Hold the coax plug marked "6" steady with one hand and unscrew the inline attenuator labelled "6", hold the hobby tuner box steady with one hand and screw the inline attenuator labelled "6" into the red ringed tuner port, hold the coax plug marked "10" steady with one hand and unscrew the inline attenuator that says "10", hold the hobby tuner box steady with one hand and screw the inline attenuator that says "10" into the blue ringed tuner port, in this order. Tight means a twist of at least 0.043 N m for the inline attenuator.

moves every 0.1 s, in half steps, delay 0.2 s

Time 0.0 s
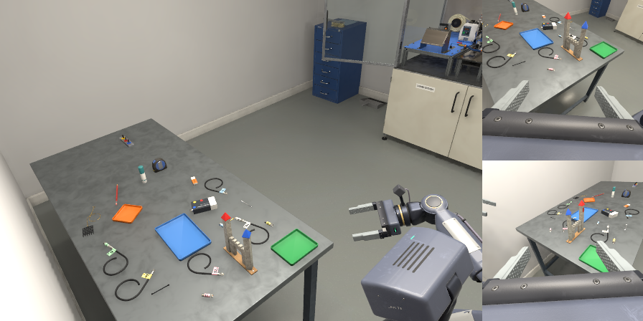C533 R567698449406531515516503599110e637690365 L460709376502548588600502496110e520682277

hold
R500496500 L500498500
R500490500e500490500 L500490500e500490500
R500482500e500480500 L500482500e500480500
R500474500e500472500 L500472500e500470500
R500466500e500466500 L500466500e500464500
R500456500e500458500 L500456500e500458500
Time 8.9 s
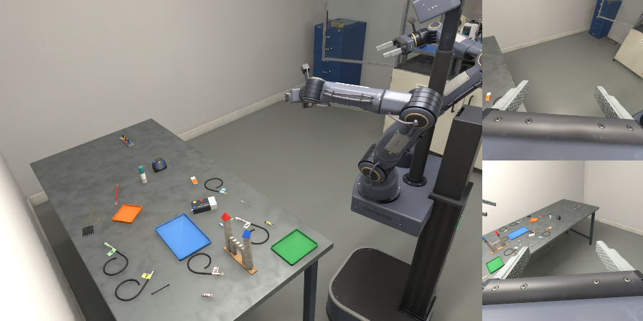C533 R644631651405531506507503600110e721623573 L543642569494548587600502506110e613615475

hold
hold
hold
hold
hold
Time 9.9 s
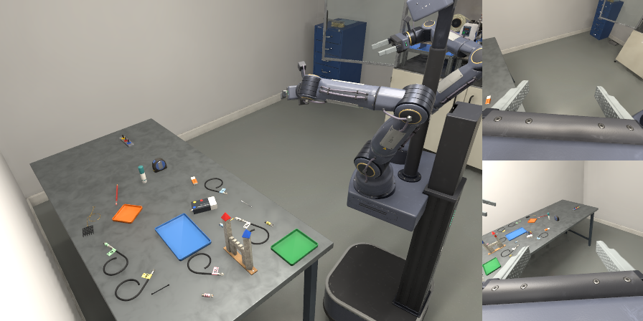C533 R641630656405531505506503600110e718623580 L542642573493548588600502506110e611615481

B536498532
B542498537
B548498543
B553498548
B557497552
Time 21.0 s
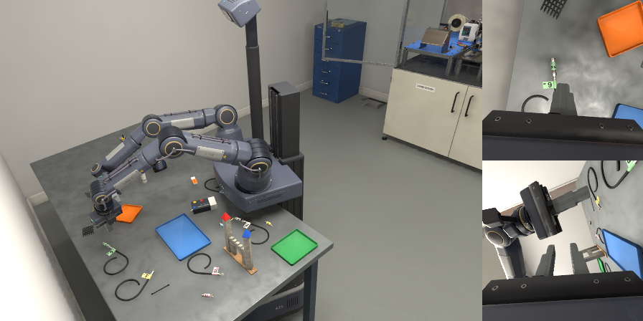C533 R353724529555504416520596518024e383683607 L346744507482597517566499575000e425653516

L487526494494486494537
L494514496497492497500
hold
L503498501
hold
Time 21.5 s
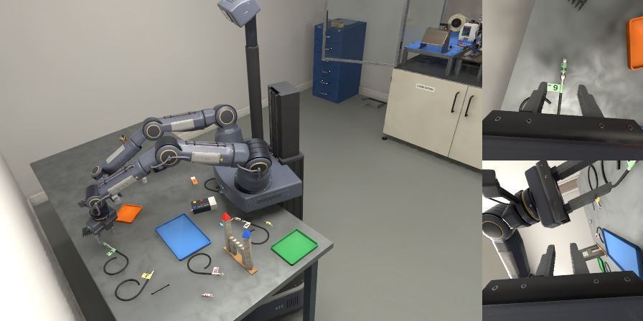C533 R354724528555503417521596517024e383684607 L342752505487599509554499584052e420664521

hold
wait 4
L501518504500502500469
L499536504498504501500
L498546505498504501500
L498544505
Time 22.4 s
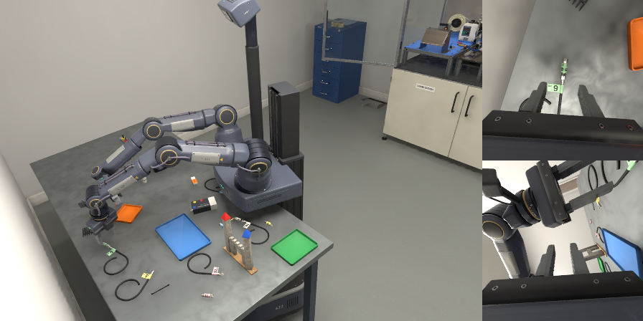C533 R354724528555503417521596517024e383684607 L342754505487599509554500584052e419665521

L498538505501502502500
L499530503
L499522503
L501516502
L503508501
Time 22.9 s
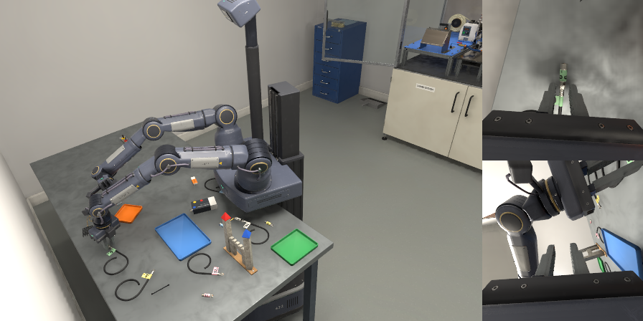C533 R354724528555503417521596517024e383684607 L341765506487599509556500583021e417673521

L503502501
L503502501500500500479
hold
hold
hold
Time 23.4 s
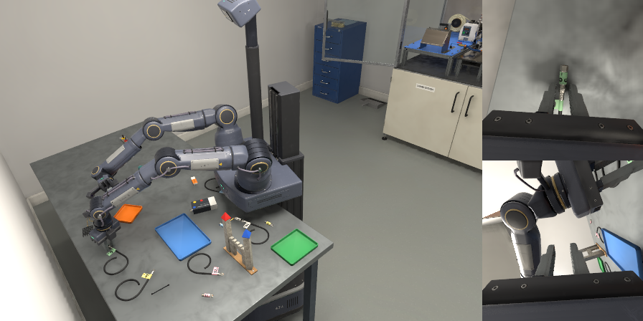C533 R354724528555503417521596517024e383684607 L340767507487599509556500583021e417676521

hold
L501502497
hold
hold
hold
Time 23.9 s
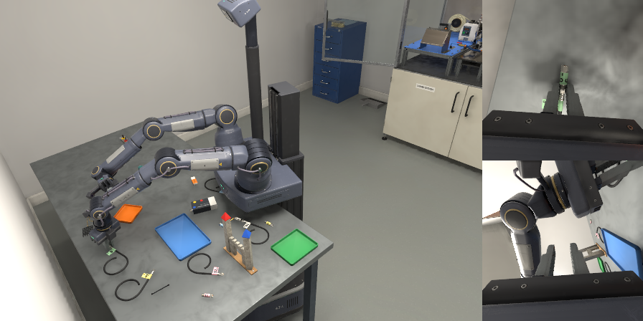C533 R354724528555503417521596517024e383684607 L340767507487599509556500583011e417676521

L504488501
R503498501503500501500 L504472501
L502446499
L504430501500502500500
L514420504500510500500
L529418503500518500500
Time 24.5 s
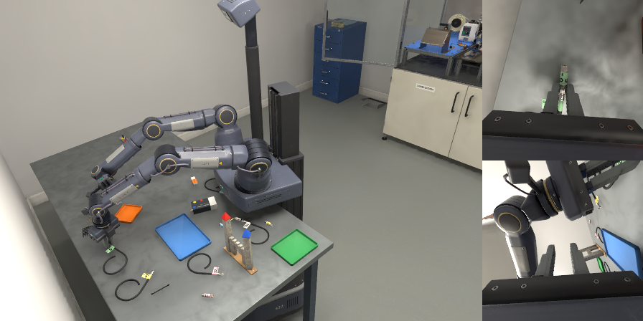C533 R354724528555504417520596518024e383683607 L340762507487599509556500583011e418671521

L546424505500522500500
L557434506500522500500
L566438507500524500500
L570440507502524499500
L570440507502524499500
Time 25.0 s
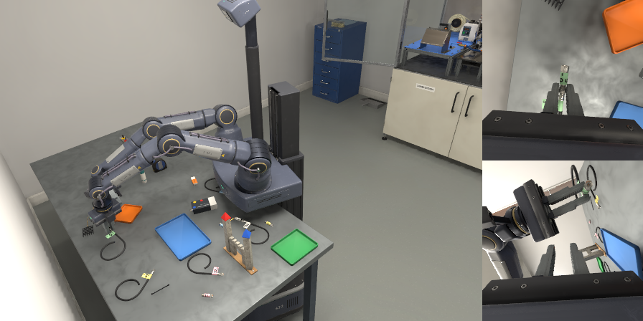C533 R354724528555504417520596518024e383683607 L349742507487599510568501573011e425650521

R505500496 L563446505500522500500
R516502480 L548462504500518500500
R527502463 L531476504502514499500
R526502465
R517500477
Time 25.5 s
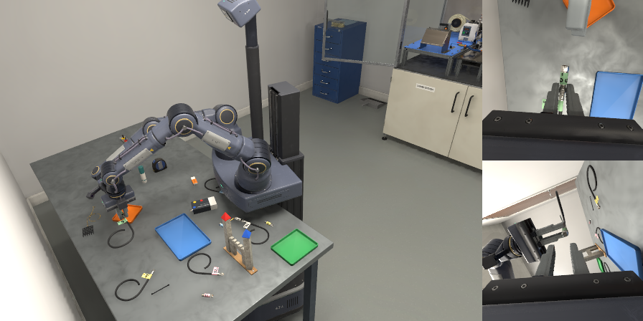C533 R355725527555504417520596518024e384683606 L365728509489598513582501558011e439632519

L501498502
R504498499
hold
hold
hold
